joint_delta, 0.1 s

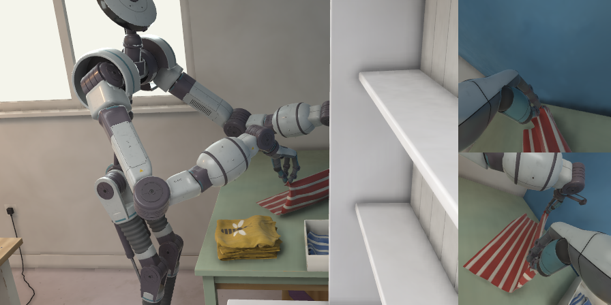R joints 46 34 -46 109 49 -64 0, 642 -27 937, 7 7 -99, 63 77 10, 0, tips 20 53 151, 36 60 153, 6 65 153. L joints 56 11 -23 66 -16 -85 63, 909 282 937, 10 11 -99, -63 -76 -15, 0, tips 22 -52 152, 32 -67 154, 5 -64 152. Torso joints 550. Base. Camera 907 -1690 1685, -26 90 -35, 96 26 -7

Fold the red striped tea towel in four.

R490492490501480501509500t505524489i493486493m500492496 L486507506503507507498500t503475489i498517492m501505498 B500500500
